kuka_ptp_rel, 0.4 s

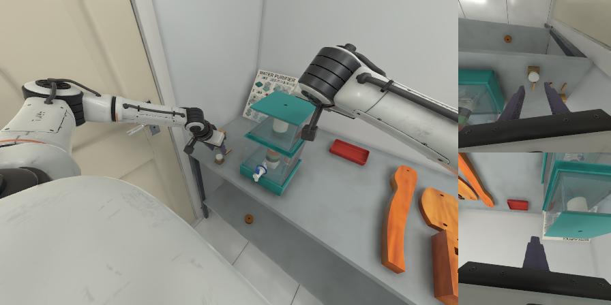R joints 91 -8 -79 74 31 -87 80, 634 120 366, 85 4 -52, 0 100 8, 0. L joints 87 76 -109 103 58 -49 56, 523 456 85, 48 12 -87, -25 97 -1, 51. Torso joints 388. Base. Head 41 43. Camera 133 54 582, 56 48 -68, 65 -76 0

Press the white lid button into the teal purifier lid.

L: PTP_REL {A1 -3.47, A2 -1.95, A3 -0.65, A4 -2.42, A5 -2.94, A6 3.17, A7 3.14}
